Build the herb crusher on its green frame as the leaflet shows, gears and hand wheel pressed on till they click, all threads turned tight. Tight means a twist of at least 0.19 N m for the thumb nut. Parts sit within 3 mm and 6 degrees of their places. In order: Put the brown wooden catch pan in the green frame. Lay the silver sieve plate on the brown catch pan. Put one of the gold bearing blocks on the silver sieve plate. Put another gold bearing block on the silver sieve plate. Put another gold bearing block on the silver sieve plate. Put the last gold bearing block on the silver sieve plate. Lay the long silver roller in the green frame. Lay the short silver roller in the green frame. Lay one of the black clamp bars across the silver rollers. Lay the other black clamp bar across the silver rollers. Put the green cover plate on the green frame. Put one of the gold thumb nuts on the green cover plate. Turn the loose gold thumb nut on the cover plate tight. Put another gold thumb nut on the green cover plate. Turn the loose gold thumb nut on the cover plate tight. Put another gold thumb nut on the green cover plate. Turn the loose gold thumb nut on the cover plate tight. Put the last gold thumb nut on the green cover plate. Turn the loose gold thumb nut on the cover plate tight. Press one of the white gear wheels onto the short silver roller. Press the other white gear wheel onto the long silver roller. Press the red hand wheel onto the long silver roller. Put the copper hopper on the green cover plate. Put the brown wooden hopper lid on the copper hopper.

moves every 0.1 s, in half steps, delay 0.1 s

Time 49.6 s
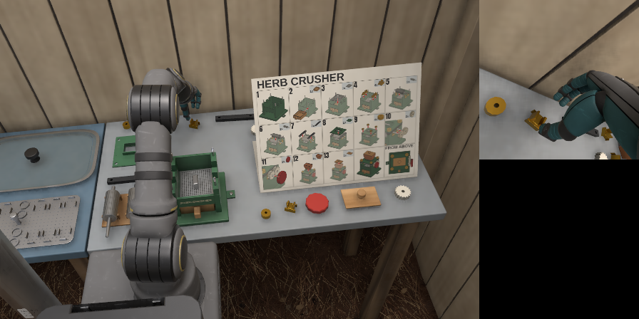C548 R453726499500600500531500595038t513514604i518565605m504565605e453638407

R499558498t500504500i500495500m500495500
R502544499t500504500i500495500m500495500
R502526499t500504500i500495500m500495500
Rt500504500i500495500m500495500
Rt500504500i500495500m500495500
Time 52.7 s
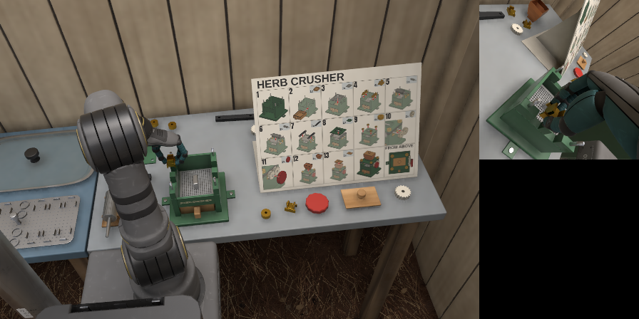C548 R448703434499600500599501510016t513523604i518552606m503553605e448615367

hold
hold
R505508503489500512500
R507514504479498521500
R510516505476498524500
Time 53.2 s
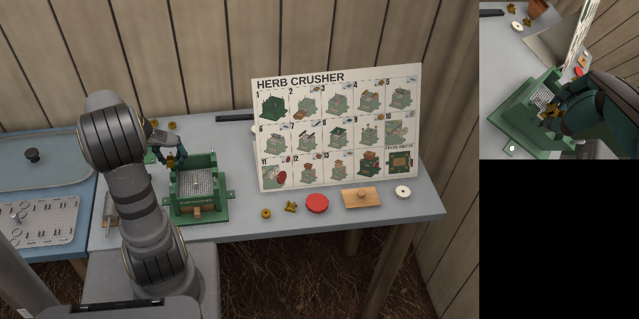C548 R448704434495600495599505510016t513523604i517552606m503553605e448615368

R510512505481498520500
hold
R504504501
R502506499499500502500
R500510500
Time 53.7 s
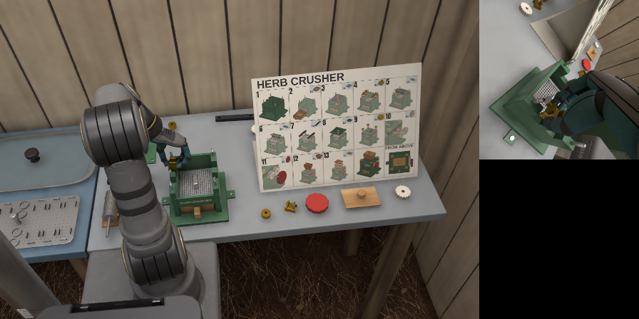C548 R449707434486598487598515510016t513523604i518552606m503553605e448616370

hold
hold
R499500504
R495500506
R495500506506500494500
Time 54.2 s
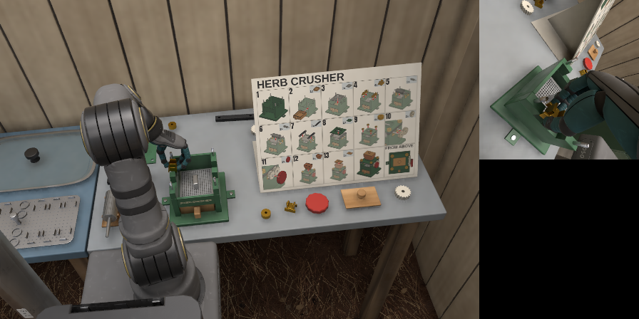C548 R448707435486598487598515510016t513523604i517552606m503553605e448616371

R494502502511502486500
R495502497517502480500
R495504497519502480500
R497508497518500482500
R499512496513500488500
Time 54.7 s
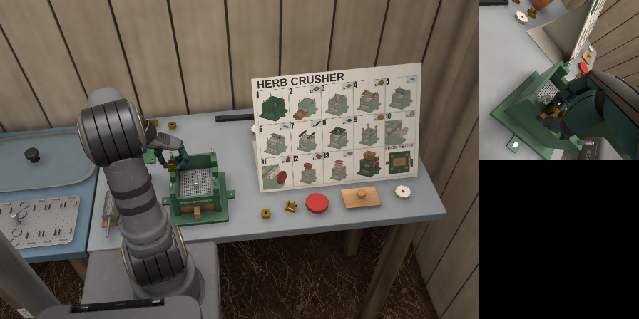C548 R448708434497600497599503510016t512524604i517552606m503553605e447616370

R499518498
R501522498
R502522499
R502518499
R501512502
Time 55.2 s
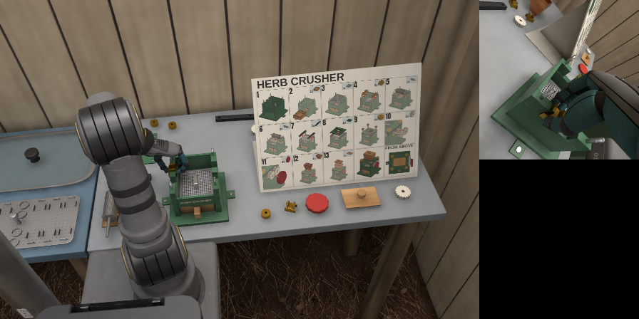C548 R448712434500600500600500510016t512524604i517552606m503553605e446616372

hold
hold
hold
Rt501511498i500492498m500496499
R502502499t500504499i500497499m500499499
Rt500499500i500501500m500501500
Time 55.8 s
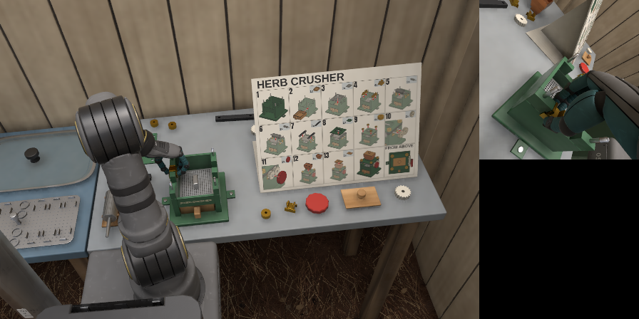C548 R448713434500600500600500510017t512523605i518552606m503553605e445617373

R502494499t500499500i500501500m500501500
R501470502t500498500i500502500m500502500
R501446502t500498500i500502500m500503500
R502442501t500495500i500507500m500506500
R512452498t500490500i500512500m500511500
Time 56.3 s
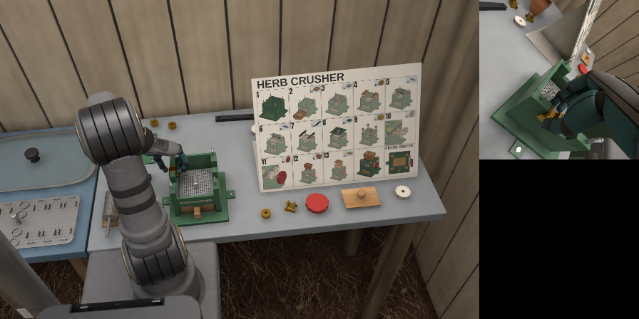C548 R448708434500600500600500510022t512520605i518555606m503556605e447616369

R552456491t500489500i500514500m500512500
R597452483t500492500
R641462474500496500500m500505500
R666482469499490498500
R674508466499468498500
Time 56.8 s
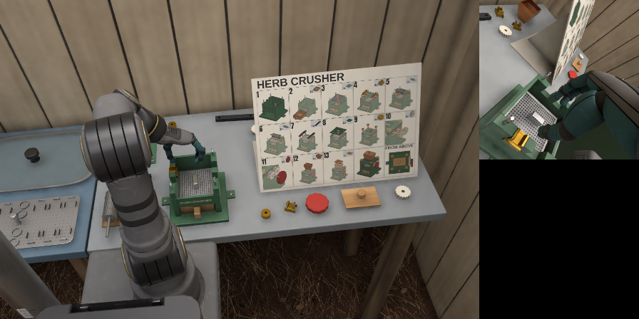C548 R463699431500600500599500511047t512510605i518569606m503568605e453614357

R676526466499446498500
R673540464500418500500i500499500
R663548465501400502500
R631544471500406500500
R598536479501422498500
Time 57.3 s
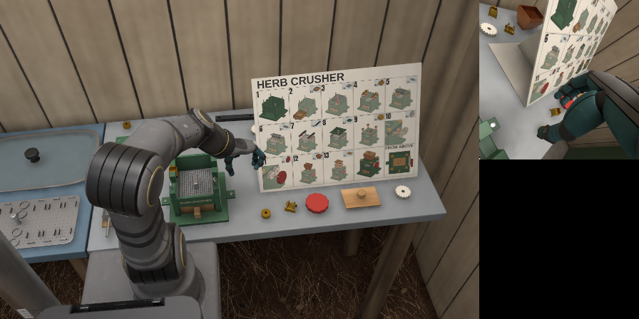C548 R498705424498600499584502554047t512509605i518569606m503569605e457615346

R573528486503440497500
R565526489503448497500
R564526491503450497500
R565546489501444498500
R563566487499442498500
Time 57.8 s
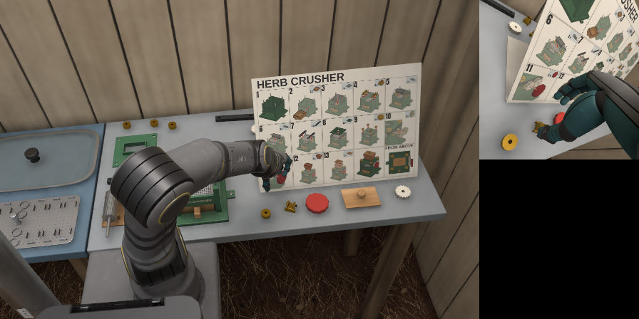C548 R513711421499600501553500585047t512509605i518569606m503569605e473619341

R547566488498454499500
R525546492
hold
hold
R500500500498500501500
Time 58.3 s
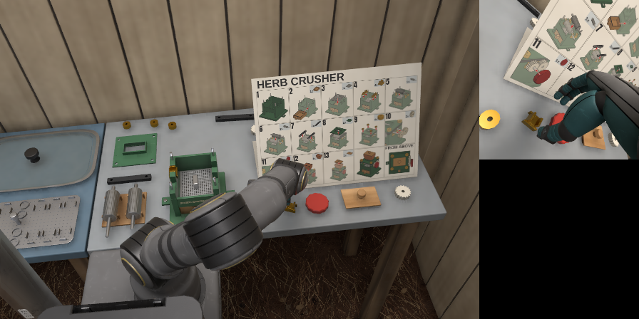C548 R520720419500600500531500595047t512509605i518569606m503569605e488629335

hold
hold
hold
R499524504502500499500t501504500i500495500m500495500
R499550504
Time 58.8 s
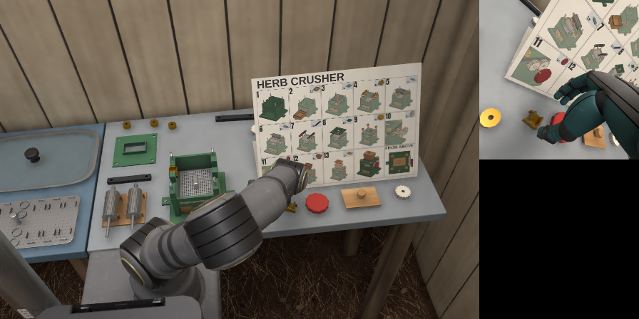C548 R520721419500600500531501595046t512510605i518568606m503568605e488629335

R499568504t500505500m500495500
R499568504t500504500i500494500m500495500
R501556502t500504500i500493500m500495500
R501542502t500505500i500493500m500495500
R500526500t500505500i500493500m500495500
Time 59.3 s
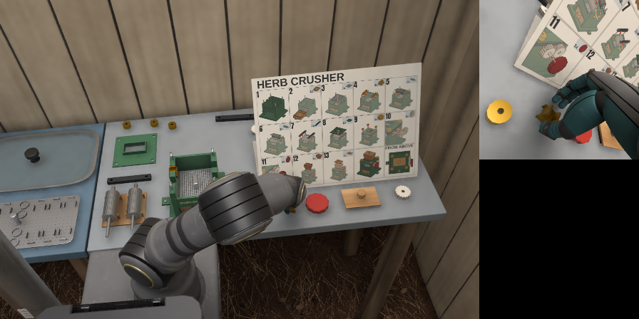C548 R520734420500600500531500595029t513517605i518558606m503559605e493629346

R500512500t500505500i500493500m500495500
Rt500505500i500493500m500495500
Rt500506500i500492499m500495500
Rt500506500i500492499m500495500
Rt500501500i500498499m500495500
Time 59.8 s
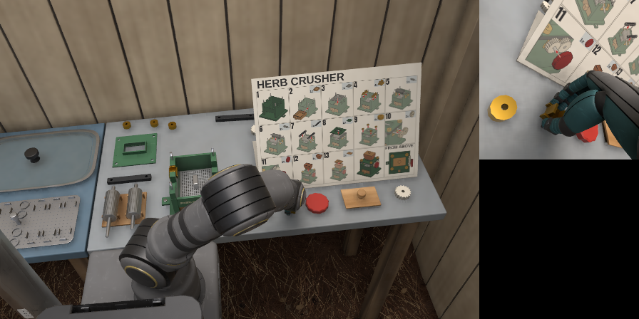C548 R520735420500600500531500595018t513521605i518551606m503553606e493629347

Rt500504499i500496499m500499500
Rt501510498i499494498m500499499
Rt501516496i499491497m500498498
Rt501518495i499489496m500496498
R493478504500504500500
R484442509500512500500
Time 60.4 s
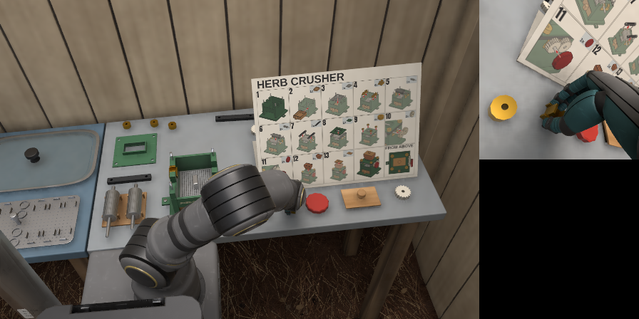C548 R520735420500600500531500595017t512522605i518550606m503552605e492629347

R474424510500518500500
R472436511500520500500i499488496
R474460510500518500500
R476474511500518500500
R478480511500518500500
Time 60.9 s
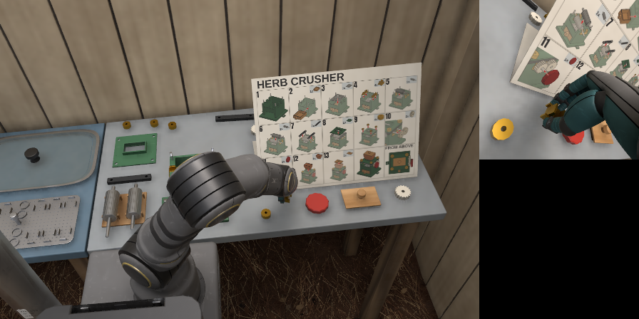C548 R516724421500600500542500591016t512523605i517551606m503552605e479620349

R478480509500518500500
R478480509500516500500
R480478508500516500500
R478480509500516500500
R478480511500516500500
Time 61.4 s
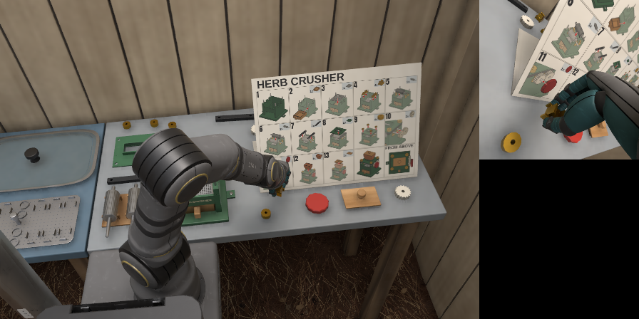C548 R511719423500600500554499584016t512523605i517551606m503552605e468616354

R478480511500516500500
R478482509500516500500
R475486508499518502500
R475488508499518502500
R473490508498518501500
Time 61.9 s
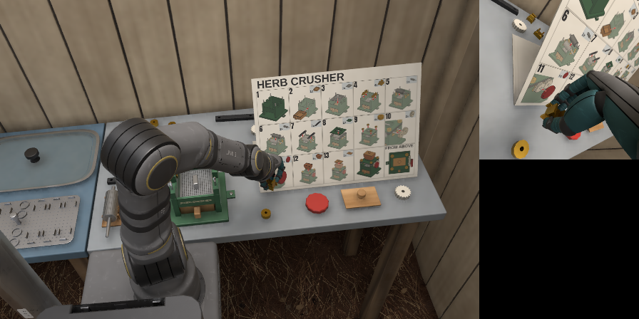C548 R506715425500600500564500577016t512523605i517551606m503552605e458614357

R476488509500518500500
R476488509499518498500
R476488511500518500500
R478488511500518500500e484500494
R478486511500518500500
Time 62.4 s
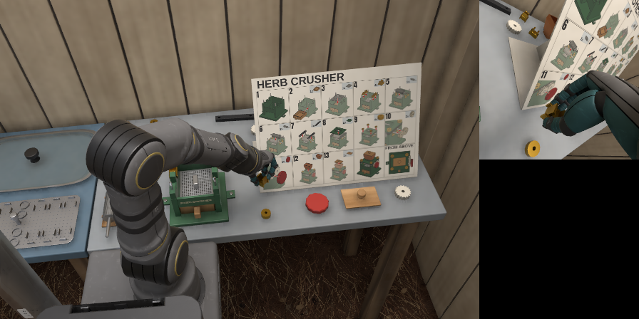C548 R501713426500600500572500569016t512523605i517551606m503552605e454614356

R478486509500518500500
R476486509500518500500
R476488509500518500500
R476488511500518500500
R448478522500540500500
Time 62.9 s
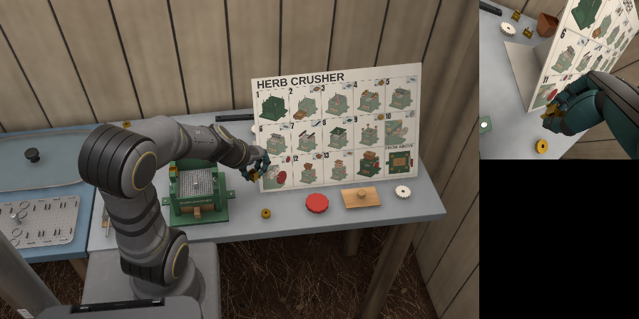C548 R497711428500600500581500559016t512523605i517551606m503552605e452614355

R409464536500570500500
R382460544500590500500
R377470543500592500500
R407484530498568501500
R446494516498540501500
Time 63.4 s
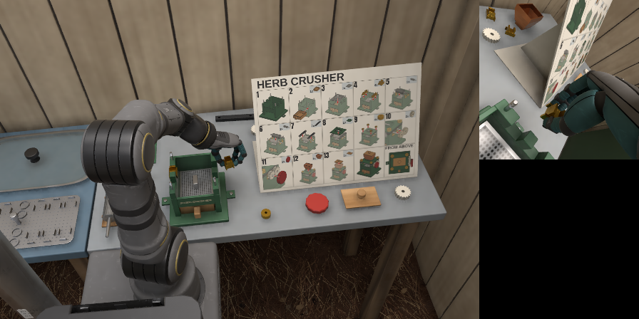C548 R478704435500600500599500514016t512523605i517551606m503552605e452615364

Rt503515496
hold
R501500502
hold
R503502503497498505500
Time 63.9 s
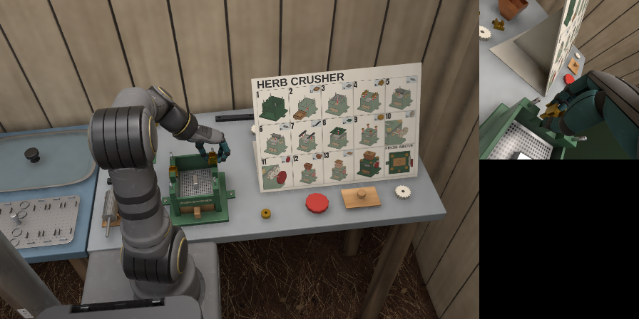C548 R474704436500600500600500502016t513522605i517551606m503552605e452615367

R510510505487494519500
R514516506480492529500
R512516507
R507510504489496514500
R502508501t501515495i500487495
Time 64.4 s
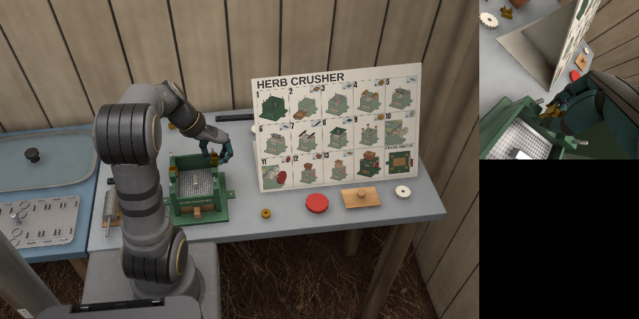C548 R475706437488599491599513505016t513522605i517551606m503552605e454616370

R500508500
R501508502
hold
R497502505
R495500506502500499500
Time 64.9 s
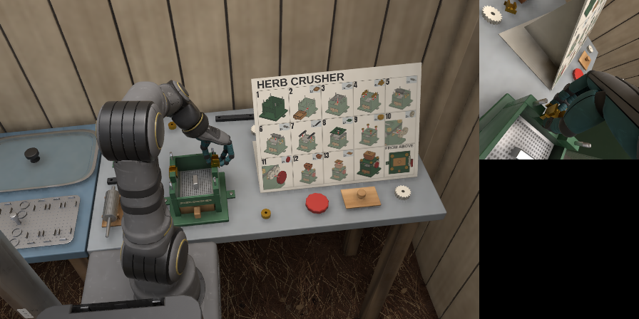C548 R475708437487599489599514506017t512522604i518550606m503552605e454616371

R493500504508502493500
R494502502514502485500
R493502498519502480500
R495504497519500480500
R497508497516500485500
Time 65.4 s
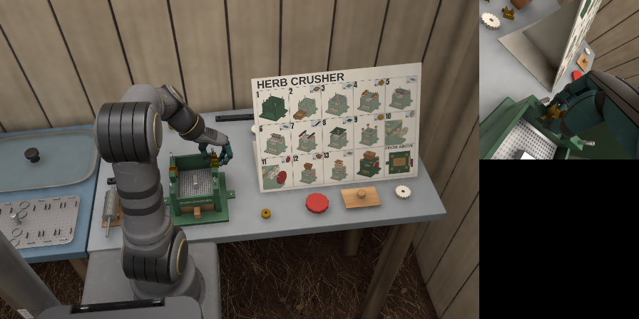C548 R474708437495600497600505505016t512522604i518550606m503552605e453616369

R499512498511500488500
R500518500
R500522500
R500522500
R500518500
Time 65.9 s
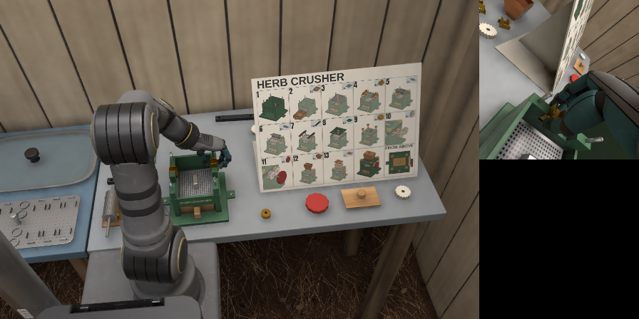C548 R474711437501600503600498505016t512522604i518550606m503552605e452616371

hold
R501504502
hold
hold
hold
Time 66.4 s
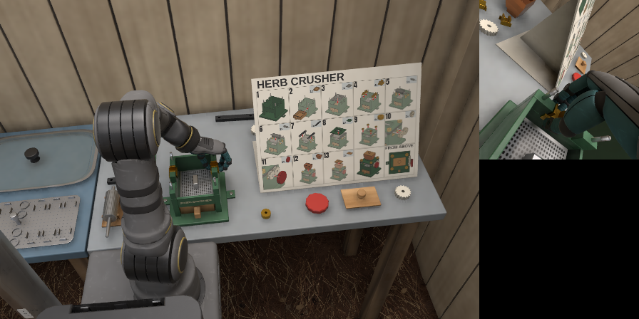C548 R474713437501600503600498505016t512522604i518550606m503552605e452616372

R502502501t502514497i500490497
Rt501507499i500495499m500498500
Rt500499500i499500500m500501500
R501496502i499501500
R500470500t500499500i500502500m500502500
